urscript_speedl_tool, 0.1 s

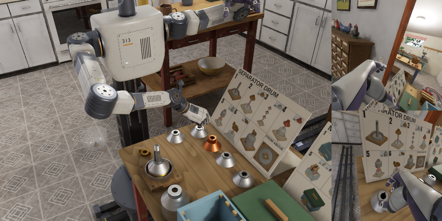R 114 847 1095, 11 92 36, 97 -2 -26, 29, tips 15 16 125, 15 77 126, 6 43 74, -10 41 65, -21 39 59. L 263 357 1124, 3 53 -85, -96 24 11, 96, tips 15 12 123, 21 -106 124, 4 -106 125, -13 -107 122, -28 -104 102. Camera 913, -3 58 82, 100 5 0

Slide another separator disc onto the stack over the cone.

speedl(in_tool([-0.022, 0.001, 0.057, 0.00, 0.00, 0.00]), a=5) # right
rq_move(179) # right
set_thumb([0.000, 0.000, 0.000]) # right
set_index([0.000, 0.000, 0.000]) # right
set_middle([0.000, 0.000, 0.000]) # right
set_ring([0.000, 0.000, 0.000]) # right
set_little([0.000, 0.000, 0.000]) # right
speedl(in_tool([0.000, 0.000, 0.000, 0.00, 0.00, 0.00]), a=5) # left
rq_move(0) # left
set_thumb([0.000, 0.000, 0.000]) # left
set_index([0.000, 0.000, 0.000]) # left
set_middle([0.000, 0.000, 0.000]) # left
set_ring([0.000, 0.000, 0.000]) # left
set_little([0.000, 0.000, 0.000]) # left
